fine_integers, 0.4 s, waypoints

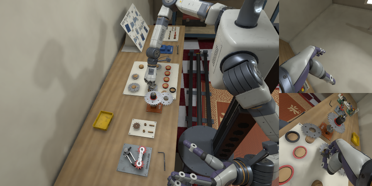R 449 -114 37, 4 -14 -99, 2 99 -14, 4, tips 18 32 106, 18 60 108, 6 43 68, -10 41 61, -21 40 55. L 257 537 448, 95 -30 14, -24 -91 -35, 96, tips 15 12 123, 21 -106 124, 4 -106 125, -13 -107 122, -28 -104 102. Base. Camera 287 715 890, 21 -64 -74, -97 -21 -9
44862,-11352,3711,281,30966,-2152,406,1758,3248,10647,1811,5973,10784,634,4336,6841,-968,4081,6059,-2128,4024,5481,25658,53698,44831,-19296,6623,-23376,9600,1501,1196,12309,2112,-10563,12425,398,-10617,12531,-1257,-10691,12153,-2815,-10436,10223,0,0,0

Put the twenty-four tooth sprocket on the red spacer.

46582,-11276,2663,444,31364,-2377,0,1778,3602,10434,1921,5607,10656,630,4337,6868,-976,4098,6031,-2092,4023,5479,25690,53774,44811,-19300,6618,-23379,9600,1500,1195,12310,2112,-10563,12425,398,-10616,12531,-1257,-10692,12153,-2815,-10436,10223,0,-1,2
